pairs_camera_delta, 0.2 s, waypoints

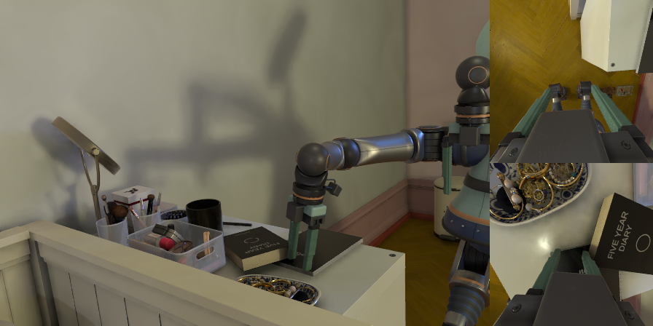R 120 211 939, -9 96 27, -52 -28 81, 43. L 453 55 852, 8 97 21, -76 -7 65, 80. Camera 440, -9 -97 -21

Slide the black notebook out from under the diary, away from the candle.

R: position x=+4 y=+14 z=-2 rotation rx=+1.1 ry=-0.3 rz=+0.0 grip=+14 | L: position x=-1 y=+1 z=+0 rotation rx=+0.1 ry=+0.0 rz=-0.1
